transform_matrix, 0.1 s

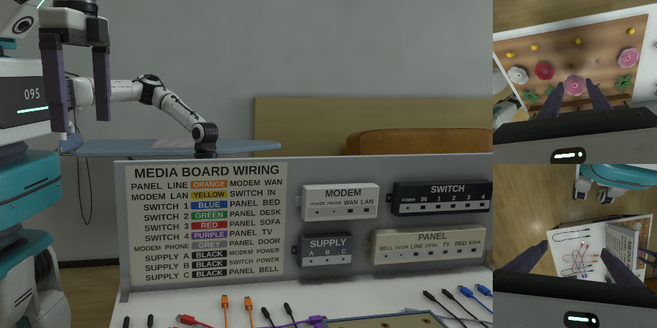R 341 -149 453, 0 0 -100, 0 100 0, 128. L 445 307 102, 5 -14 -99, 96 29 0, 53. Base. Camera 692 -777 538, -12 97 -23, 99 13 2
right matrix: -1.000 0.000 0.000 0.341 0.000 1.000 0.000 -0.149 0.000 0.000 -1.000 0.453; gripper: 0.128
left matrix: -0.288 0.957 0.047 0.445 0.946 0.291 -0.145 0.307 -0.152 0.003 -0.988 0.102; gripper: 0.053
base: 0.000 0.000 0.000

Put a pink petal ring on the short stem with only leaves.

right matrix: -1.000 0.000 0.000 0.342 0.000 1.000 0.000 -0.149 0.000 0.000 -1.000 0.453
left matrix: -0.287 0.957 0.044 0.465 0.946 0.290 -0.145 0.273 -0.151 0.000 -0.988 0.130
